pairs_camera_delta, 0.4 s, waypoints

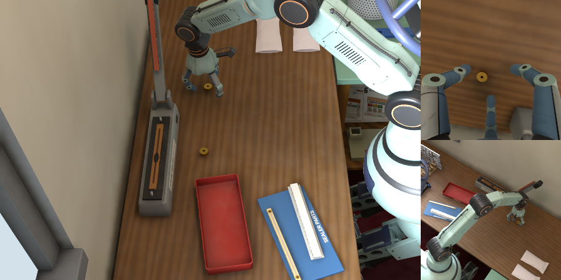R -5 -168 1779, 18 56 81, -40 79 -46, 79, tips 0 -49 147, 41 23 147, -41 24 147. Base. Camera 1317, -8 -63 -77

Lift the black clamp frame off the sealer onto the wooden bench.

position x=-3 y=+70 z=-102 rotation rx=+2.7 ry=+12.0 rz=+20.8 grip=+6 thumb thumb_x=+0 thumb_y=-2 thumb_z=+0 index index_x=+3 index_y=+1 index_z=+0 middle middle_x=-3 middle_y=+1 middle_z=+0 | base forward=+0 left=+0 turn_left=+0.0
